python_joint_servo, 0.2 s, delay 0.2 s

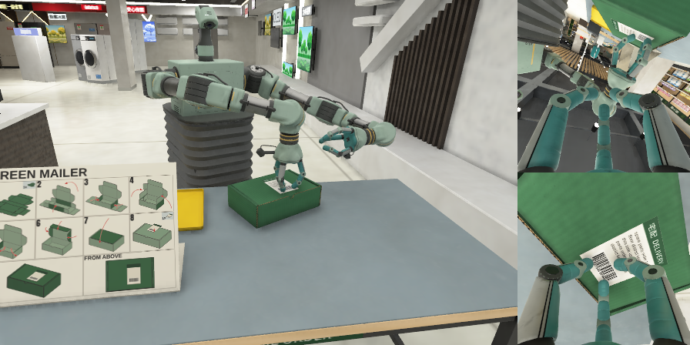R joints 95 -4 -109 60 -102 91 89, 559 64 93, -1 0 -100, -57 82 1, 36, tips 0 -26 147, 22 13 146, -22 13 146. L joints 63 41 -55 47 -76 129 6, 537 236 211, -22 -97 -5, 56 -9 -82, 21, tips 0 19 146, 16 -9 146, -16 -9 146. Torso joints 325. Base. Camera 1375 -509 553, -80 46 -39, 49 87 2
right.servo_j([1.659, -0.070, -1.900, 1.048, -1.783, 1.588, 1.560])
right.gripper.move(0.036)
right.move_thumb(0.000, -0.026, 0.147)
right.move_index(0.022, 0.013, 0.146)
right.move_middle(-0.022, 0.013, 0.146)
left.servo_j([1.095, 0.713, -0.954, 0.814, -1.323, 2.251, 0.100])
left.gripper.move(0.021)
left.move_thumb(0.000, 0.019, 0.146)
left.move_index(0.016, -0.009, 0.146)
left.move_middle(-0.016, -0.009, 0.146)
torso.move(0.325)
base.move(0.000, 0.000, 0.000)

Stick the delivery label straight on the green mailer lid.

right.servo_j([1.700, -0.056, -1.891, 1.076, -1.773, 1.611, 1.559])
right.move_index(0.023, 0.013, 0.146)
right.move_middle(-0.022, 0.013, 0.147)
left.servo_j([1.095, 0.712, -0.954, 0.815, -1.322, 2.250, 0.101])
left.move_index(0.016, -0.008, 0.146)
left.move_middle(-0.015, -0.009, 0.146)
